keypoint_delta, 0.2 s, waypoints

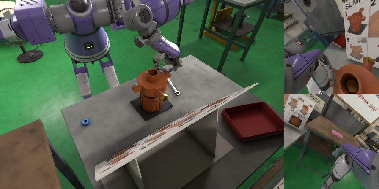R -568 333 357, 0 100 0, 36 0 -93, 96, tips 15 -12 123, 21 106 124, 4 106 125, -13 107 122. L 88 407 521, 0 100 0, -100 0 -2, 3, tips 18 -34 106, 18 -58 108, 7 -44 65, -10 -42 58. Base. Camera 550, -1 71 70, 100 2 0

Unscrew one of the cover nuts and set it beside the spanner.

R500500500 L501500499498500512502500489t500503500i500498499m500500500r500500500 B500500500
